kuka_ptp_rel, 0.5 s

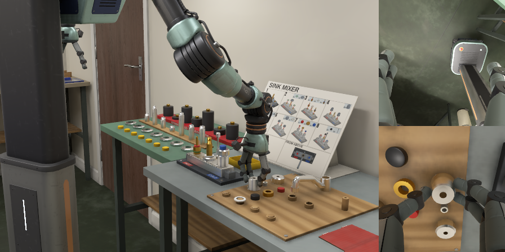R joints -20 39 83 41 -65 -67, 288 -482 32, 0 0 -100, 46 89 0, 30, tips 0 -24 146, 12 24 147, -12 23 147. L joints -43 141 118 -69 30 -52, 411 361 322, 0 0 -100, 0 -100 0, 126, tips 0 75 145, 12 -74 147, -12 -74 147. Torso joints 944. Base. Camera -973 -981 531, 84 48 -24, 50 -87 0

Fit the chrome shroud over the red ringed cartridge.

R: PTP_REL {A1 -1.92, A2 1.89, A3 4.37, A4 0.75, A5 -1.46, A6 2.99}
R: GRIP(12.9)
R: SET_thumb({thumb_x 0.0, thumb_y 13.4, thumb_z -4.8})
R: SET_index({index_x 0.0, index_y -11.0, index_z -3.5})
R: SET_middle({middle_x 0.0, middle_y -10.2, middle_z -2.9})
L: PTP_REL {A1 0.04, A2 -0.09, A3 0.04, A4 -0.13, A5 0.04, A6 0.08}
